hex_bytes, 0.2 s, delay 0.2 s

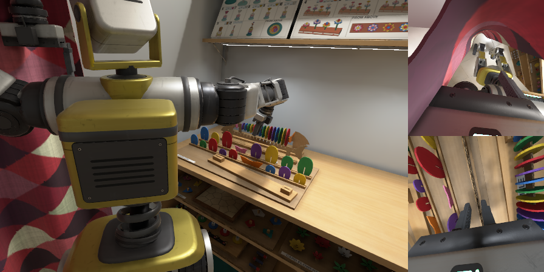R 285 407 1051, -20 97 17, 63 0 78, 24. L -395 87 555, 0 100 0, 98 0 22, 110. Base. Camera 520, 1 38 92, 100 -3 0

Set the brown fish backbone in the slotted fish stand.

7E380486B800800800C94800800800800800800000800800800
